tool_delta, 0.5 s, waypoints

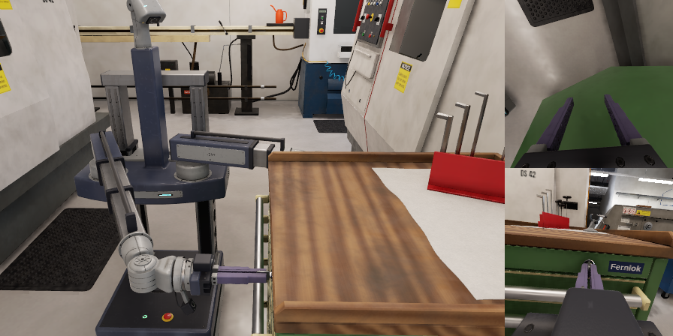R 15 501 607, 100 0 -3, -3 0 -100, 4. L 311 724 1202, 33 94 -8, 89 -34 -30, 59. Camera 1472, 0 40 92, 100 0 0

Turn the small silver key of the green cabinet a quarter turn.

R500499500500500525496 L500500500
